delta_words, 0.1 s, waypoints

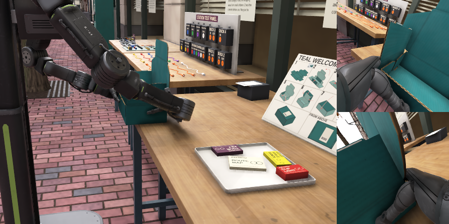R -42 386 1324, -81 36 47, 49 -3 87, 81, tips 13 -21 98, 18 99 98, 3 99 100, -11 99 96, -24 96 80. L -179 388 1476, 77 50 -39, -41 -8 -91, 81, tips 12 19 99, 18 -97 99, 3 -98 100, -11 -98 97, -23 -94 81. Base. Camera 1236, 0 29 96, 100 -1 0

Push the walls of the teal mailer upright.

R left 2 down 1 away 8 tipaway 0t502500500i500498501r500500500l500501499 L right 2 near 9 tipaway 0t500500500i500500500m500501501r500500500l500499499 B500500500
